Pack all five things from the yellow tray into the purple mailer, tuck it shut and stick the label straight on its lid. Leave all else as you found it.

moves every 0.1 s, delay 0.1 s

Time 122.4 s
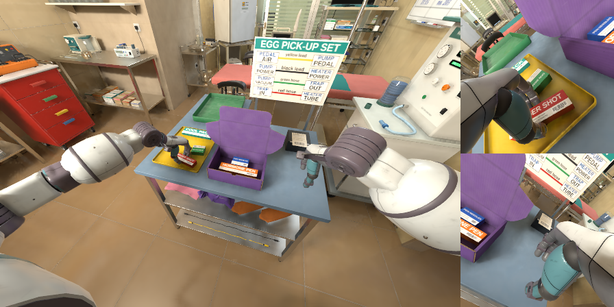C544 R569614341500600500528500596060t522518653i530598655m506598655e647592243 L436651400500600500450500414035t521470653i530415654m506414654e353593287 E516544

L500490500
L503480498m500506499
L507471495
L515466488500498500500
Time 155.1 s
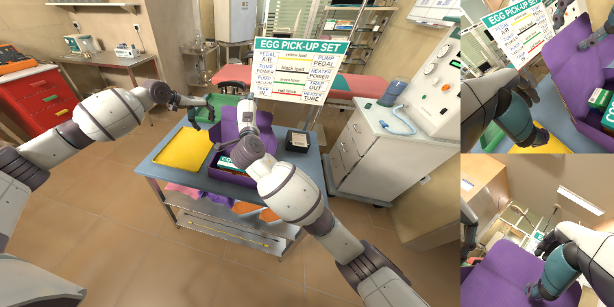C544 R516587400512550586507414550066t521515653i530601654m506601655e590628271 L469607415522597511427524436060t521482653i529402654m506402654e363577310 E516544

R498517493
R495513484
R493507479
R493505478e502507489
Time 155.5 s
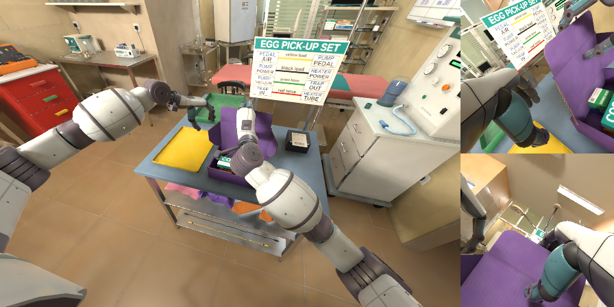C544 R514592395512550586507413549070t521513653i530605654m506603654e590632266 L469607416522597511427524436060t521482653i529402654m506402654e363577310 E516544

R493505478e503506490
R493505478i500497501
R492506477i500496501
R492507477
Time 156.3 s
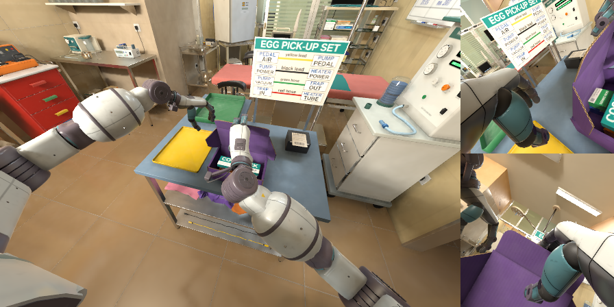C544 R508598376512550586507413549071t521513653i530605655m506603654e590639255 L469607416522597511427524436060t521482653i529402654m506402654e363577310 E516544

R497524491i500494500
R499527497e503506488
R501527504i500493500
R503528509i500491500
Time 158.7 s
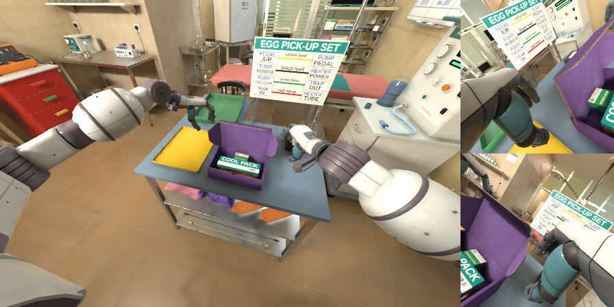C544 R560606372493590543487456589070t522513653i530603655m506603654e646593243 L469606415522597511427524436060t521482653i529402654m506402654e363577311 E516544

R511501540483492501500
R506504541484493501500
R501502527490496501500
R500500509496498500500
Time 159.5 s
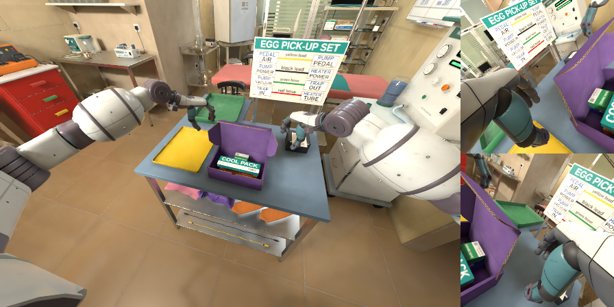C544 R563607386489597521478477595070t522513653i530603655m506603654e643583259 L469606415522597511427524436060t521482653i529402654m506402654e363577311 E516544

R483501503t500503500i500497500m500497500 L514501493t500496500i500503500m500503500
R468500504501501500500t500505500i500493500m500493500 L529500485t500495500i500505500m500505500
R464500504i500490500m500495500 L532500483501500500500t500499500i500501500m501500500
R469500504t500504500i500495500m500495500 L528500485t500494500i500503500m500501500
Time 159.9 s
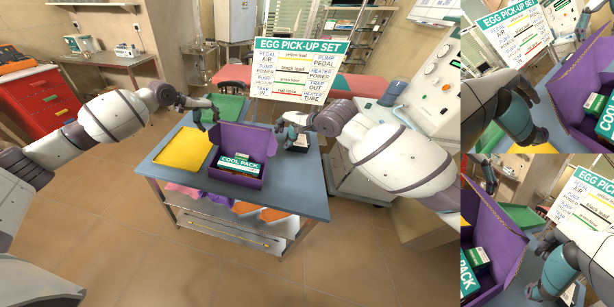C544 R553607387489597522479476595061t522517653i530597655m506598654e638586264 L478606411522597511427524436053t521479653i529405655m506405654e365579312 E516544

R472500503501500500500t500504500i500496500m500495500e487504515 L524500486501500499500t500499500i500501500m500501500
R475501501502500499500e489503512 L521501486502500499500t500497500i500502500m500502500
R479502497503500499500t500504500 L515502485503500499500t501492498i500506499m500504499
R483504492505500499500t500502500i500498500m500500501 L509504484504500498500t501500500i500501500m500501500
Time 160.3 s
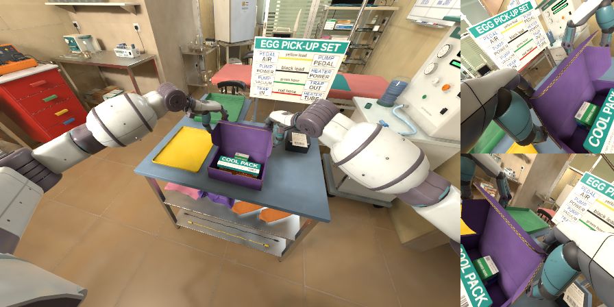C544 R542608388490596524479474594053t521519653i530593655m506593654e633588269 L487607404523596514427526437049t521476653i529407654m506406654e367581312 E516544

R488507488506500498500t501506499i500496499m500499500 L502507484505500498500
R492509485507500498500t502511498i500493498m500496499 L497508483506500498500i501497501
R495509484507500498500t501502500i500501500m500500499 L495509483507500497500t501502500
R495510483507500498500m500501500 L495510484507500497500
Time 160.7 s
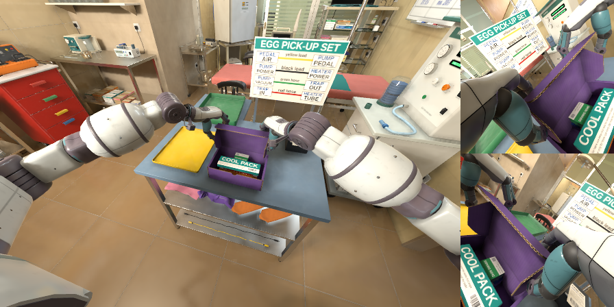C544 R538611382493594534478466591045t521525652i530590654m506591654e633594265 L486610398526594523428534439051t520477653i530406655m506407654e361582305 E516544

R495511484507500498500i500505501 L495511485507500497500i500501500
R495512485508500497500i500502500 L495512485507500498500t502500500
R495513487508500497500t502499500e501514485 L495514486508500498500
R495515487507500498500 L496515487508500497500i500502499
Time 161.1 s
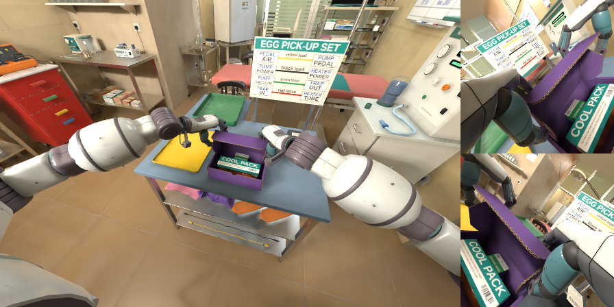C544 R536615376496590544476456587050t520523653i530594655m506593654e634600258 L484614392529590533430544444051t521478653i530405655m506407654e355584297 E516544

R496516488507500498500 L496516488507500497500
R496516490507500497500 L497516489507500498500
R497510494505500498500 L498511494
R499504498i500499500 L499505498t501497500m500501500
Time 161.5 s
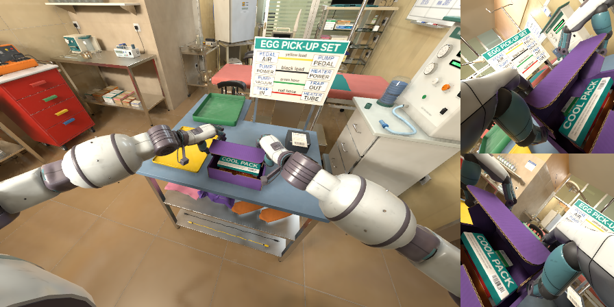C544 R535620372499585552475449582051t521522653i530594654m506593654e633607252 L483620388532585542431551448052t521478653i530406654m506407654e352587290 E516544

L500501500500500500500t501493500i500504500m500502500
Rt502501500
Li500505500
Lt500497500i500504500m500501500
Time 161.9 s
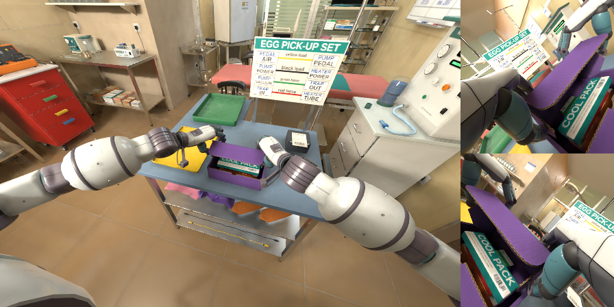C544 R535620372499585553475449582051t521522653i530593654m506593654e633607251 L483620388532585542432552448046t521474653i530406654m506409654e352588290 E516544

R500500500 Lt500499500i500503500
Rt502502500 Lt500501500
Li500502500m500499500
R500500500
hold
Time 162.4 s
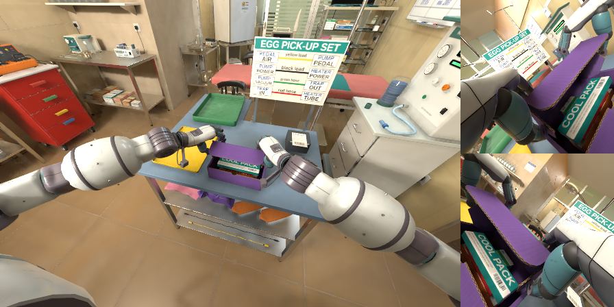C544 R535620372499585553475449582051t522522653i530593654m506593654e633607251 L483620388532585542432551448047t521475653i530406655m506409654e352588290 E516544

Rt501502500 Lt501501500i500501500
R506498498t501499500i500502500m500503500 L500503499497502503500
R515496495501500500500t501499500 L499505497493506507500t500499500i500501500
R515489493503501501500t501498501 L498505495490508510500t501500500i501500500
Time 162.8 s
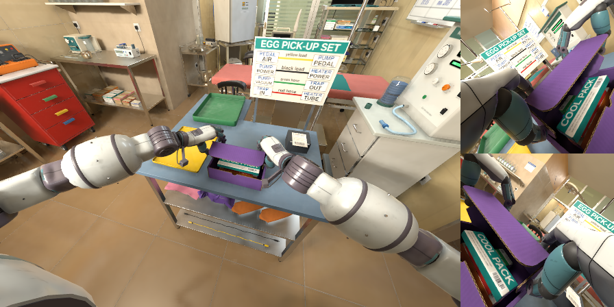C544 R538619371499585553475448582053t522522653i530595654m506595654e636606249 L483621387530588537427546449049t520476653i530405655m506408654e352583293 E516544

R505480492504504502500t499499500e504499494 L498506494489509511500t500501500i500499500m500499500e503475519
R495472493504505503500t499499500 L498507495489509511500m500498500e507483519
R490469494504505503500 L497507497488509510500t500502500i500499500
R487472495504506503500 L498509497488509510500t500502500i501499500m500497500
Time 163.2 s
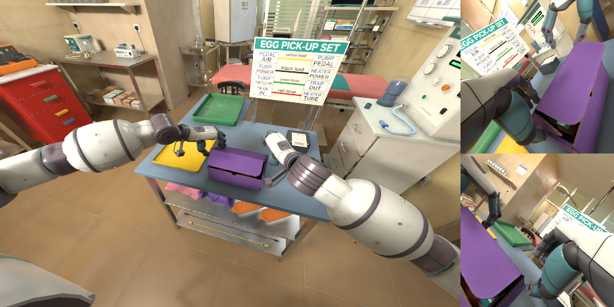C544 R538609368499581558482443580055t522520653i530595654m506596654e635606249 L481624385519596519415526453052t521477653i529402655m506406654e354576301 E516544

R485473496505506503500 L499511497489509510500t500502500m500498500
R480476497505506503500 L499510497492507508500i501500500
R475482499504505502500e475513522 L500507498496504505500i501501500
R470487501504505502500e471513524 L500497502501500500500i501502500
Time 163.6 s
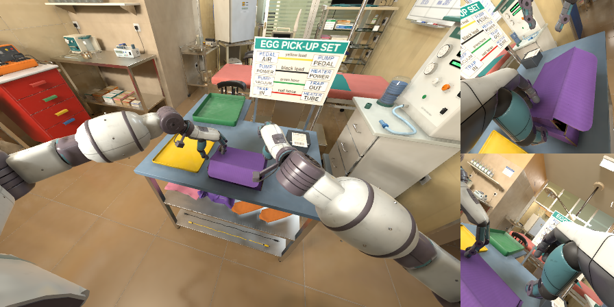C544 R529598367500577563491437577055t522520653i530595654m506596654e626612256 L481628383510599507409512460056t521479653i530401655m506405654e358577306 E516544

R468490502504505502500e468515523 L501485506506495494500
R467492502504504502500e466516522 L503478514505496496500
R467493503504504502500e465515521 L506478524499502504500
R468494504504504502500e464513520 L510477533494507510500i499501500
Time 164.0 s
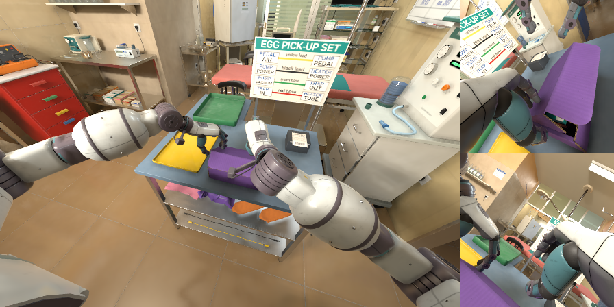C544 R516594368502573568499432573055t522520653i530595654m506596654e612618266 L482620389512599511410515458055t521479653i531402655m506405654e361576309 E516544

R470495505504504502500e464511518 L512478536492508513500t500501500
R477497504503503501500 L511485535492508513500i499501500
R488498501 L509492534494507511500t501501500i500501500
R497499499 L508506534496505507500i500501500
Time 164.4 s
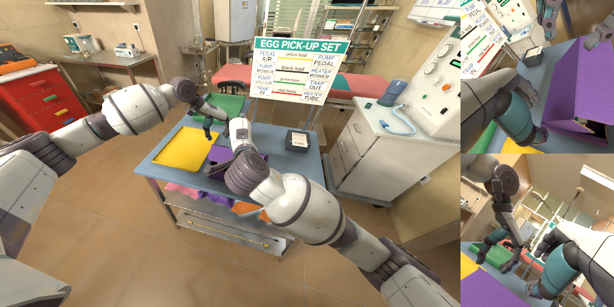C544 R506592369504571571503429571055t522520653i530595654m506596654e601622271 L486614403495600499405495469055t521480653i530403655m506404654e380574325 E516544

R500499499500500501500 L508522534
L505526527500500502500e521505511
L501515514
hold
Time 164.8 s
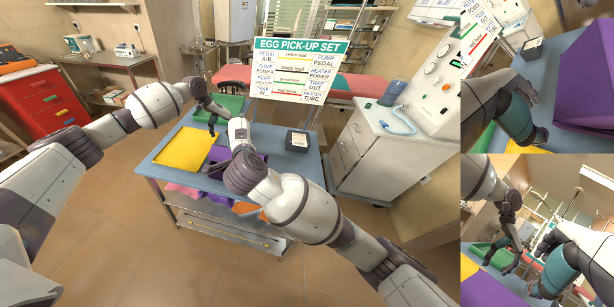C544 R505592369503571571504429571055t522520653i530595654m506596654e600622270 L488621414492600496405491471055t521480653i530404655m506404654e389576331 E516544

hold
hold
hold
hold
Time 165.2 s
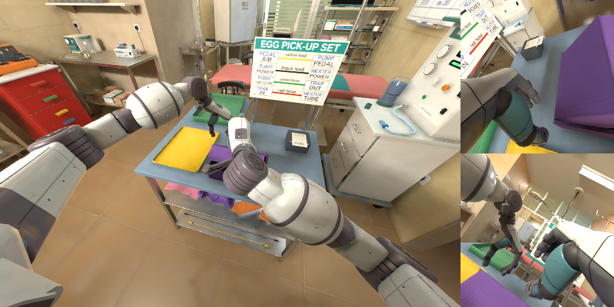C544 R505592369503571571504429571055t522520653i530595654m506596654e600622271 L488621414491600497405491471055t521480653i530404655m506404654e389576331 E516544

L501501500
hold
hold
L501499500
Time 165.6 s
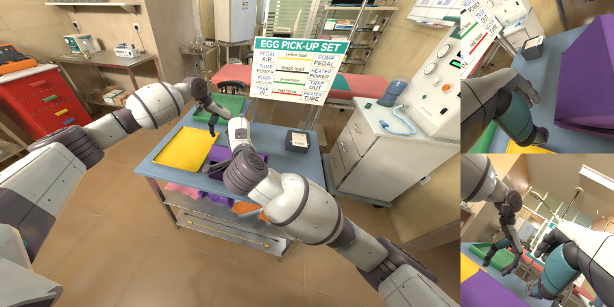C544 R505592369503571571504429571055t522520653i530595654m506596654e600622271 L488621414491600497405491471055t521480653i530404655m506404654e389576331 E516544

hold
R500502500t500502500i500499500m500499500 L500502500t500498500i500502500m500501500
R498509497 L500511499
R497516494t500507499i500496500m500498500 L500521498t500492499i500505499m500502499
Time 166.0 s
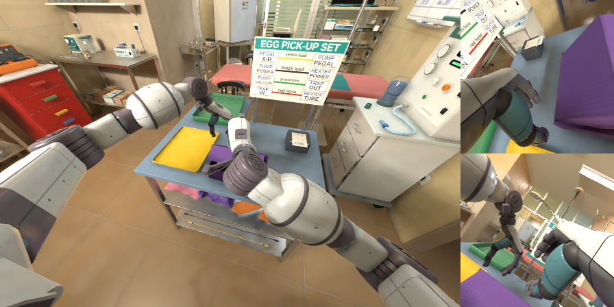C544 R505594369503571571504429571053t522521653i530595654m506596654e600623270 L488623414491600497405491471053t521479653i530405655m506405654e389577331 E516544

R496519493t499501500i500498500m500498500e500508491 L500526497t500499500i500501500m500500501
R496518493t500505500i500497500e500507492 L500525497t500495500i500504500m500502500
R496519493t500498500i500501500e498508490 L500525497500501500500t500502500i500499500m500501500
R496518494500501500500e498508490 L500525497m500501500
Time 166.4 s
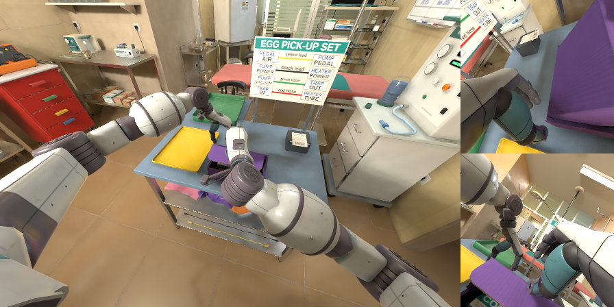C544 R503602366503571571504429571047t522525653i530592654m506594654e600627265 L488634412491600497405491471047t522475653i530408655m506407654e389581329 E516544

R498511496 L501518495
R499505498 L501512493
R500508501 L501506495
R501514503
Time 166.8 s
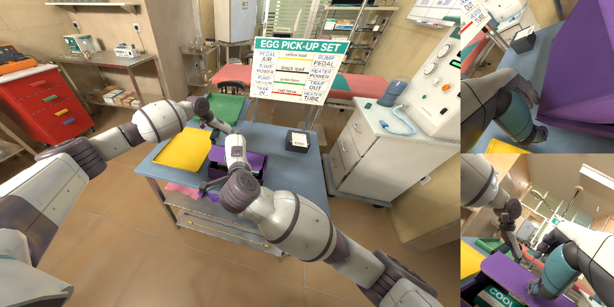C544 R503606365504571571504429570050t522523653i530593654m506594654e600628264 L489640411491600497405491471050t521477653i530407654m506407655e389584328 E516544

R502518504
R502518504
R502518505e504502495
R502517506t499499501
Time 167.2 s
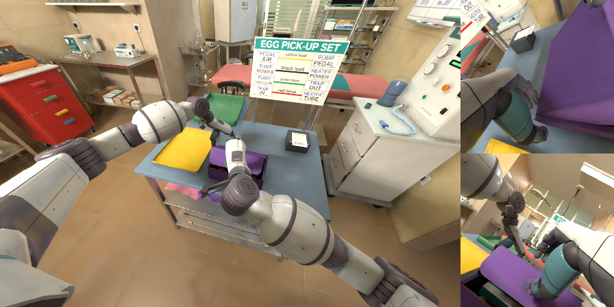C544 R503613366504571570504429571050t522523653i530593654m506594654e600630261 L489640410491600497405491471050t521477653i530407654m506407655e389584328 E516544

R503515508
R503514509
R503513509
R502513506t499500500
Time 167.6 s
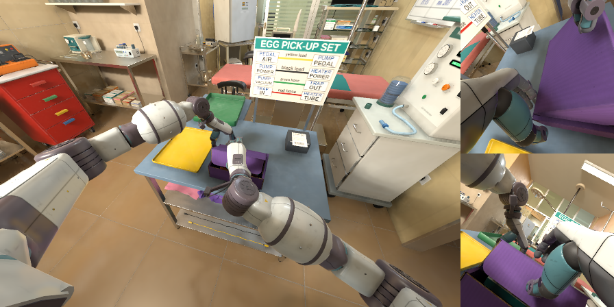C544 R505619370504571570504430571051t521522654i530593654m506594654e601631259 L489639410491600497405491471050t521477653i530406654m506407655e389584328 E516544

R501513502
R500514499e502501495
R499514498t499501499
R499513498 Li501501501
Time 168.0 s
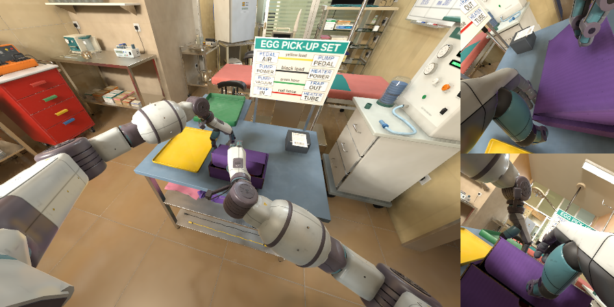C544 R505624370504571570504429571051t521522654i530593654m506594654e601632257 L489640411491600497405491471050t521477653i529406654m506407655e389584328 E516544

R498512496
R498510494
R497508491 L500501500
R497508490t500500501
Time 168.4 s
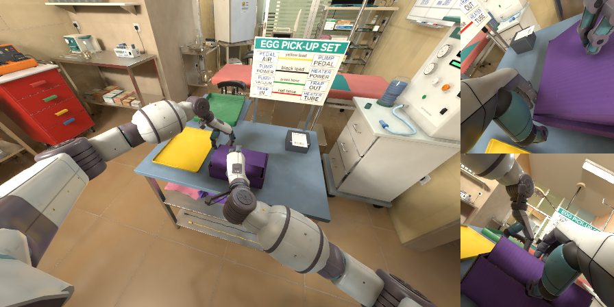C544 R504629367504571571504429571050t520523653i530594655m506594654e600634254 L489640411492600497405491471050t521477653i530407655m506407655e389584328 E516544

R497510491i500499500
R497513493t501500500e501503494
R498517495i500497500e501502494 Li499500499
R499518498i500496500m500498500e501503494
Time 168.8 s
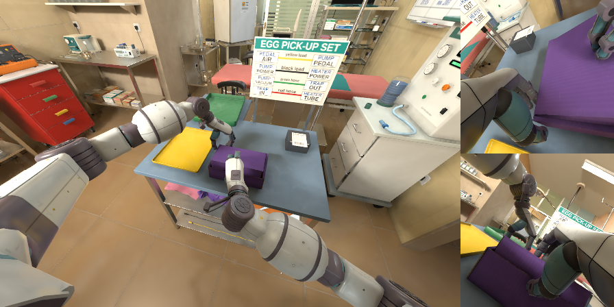C544 R503634364504570571504429570051t521523653i530595655m506594654e600636251 L489640411491600497405491471049t521477653i530407655m506407655e389584328 E516544

R500516499
R500512500i500496500
R500509501
R500509500
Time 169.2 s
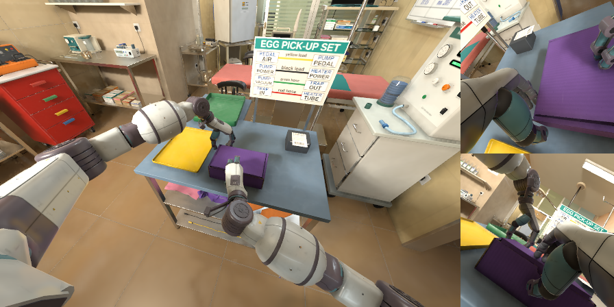C544 R502639364504570571504429570049t521523653i530592655m506593654e600637249 L489640411491600497405491471050t521477653i529407654m506407655e389584328 E516544

R500506500
hold
Ri500499499
hold
Ri501500499
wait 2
Ri500501501 L500499500
